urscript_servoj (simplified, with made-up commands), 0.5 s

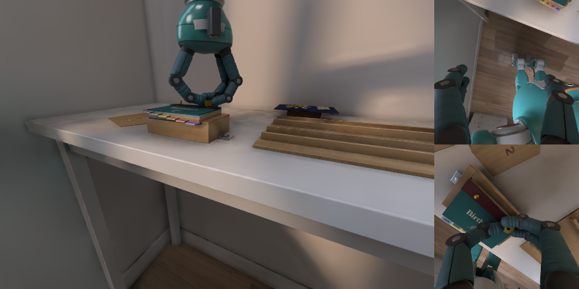R joints 130 24 -85 78 105 -84 135, 481 105 49, 0 0 -100, 58 -82 0, 1, tips 0 -12 129, 12 0 125, -12 13 131. L joints 145 103 -70 140 -43 102 -15, 261 252 204, 0 0 -100, 0 -100 0, 126, tips 0 75 145, 12 -74 147, -12 -74 147. Torso joints 377. Base. Camera 185 21 89, 91 20 -35, 22 -98 0
right: servoj([2.2758, 0.4267, -1.4866, 1.3530, 1.8368, -1.4731, 2.3482])
right: rq_move(252)
right: set_thumb([0.000, -0.012, 0.129])
right: set_index([0.012, 0.000, 0.125])
right: set_middle([-0.012, 0.013, 0.131])
left: servoj([2.5351, 1.8012, -1.2195, 2.4510, -0.7438, 1.7839, -0.2630])
left: rq_move(0)
left: set_thumb([0.000, 0.075, 0.145])
left: set_index([0.012, -0.074, 0.147])
left: set_middle([-0.012, -0.074, 0.147])
set_torso([0.377])
set_base([0.000, 0.000, 0.0000])

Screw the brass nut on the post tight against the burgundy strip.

right: servoj([2.2757, 0.4310, -1.4994, 1.3578, 1.8448, -1.4623, 2.5965])
right: rq_move(255)
right: set_thumb([0.000, 0.006, 0.116])
right: set_index([0.012, 0.004, 0.131])
right: set_middle([-0.012, -0.008, 0.116])
left: servoj([2.5360, 1.7989, -1.2190, 2.4501, -0.7432, 1.7842, -0.2611])
